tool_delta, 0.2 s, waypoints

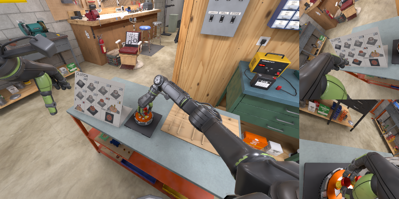R -23 541 466, 0 100 0, -90 0 -44, 18, tips 16 30 124, 25 62 126, 6 63 126, -10 40 66, -22 39 59. L -277 231 263, 1 100 0, 22 0 -97, 96, tips 15 12 123, 21 -106 124, 4 -106 125, -13 -107 122, -28 -104 102. Base. Camera 657, 0 67 74, 100 0 0

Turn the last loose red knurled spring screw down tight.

R499498500500500508484t500504500i499496499m500499500r500501500l500500499 L500500500
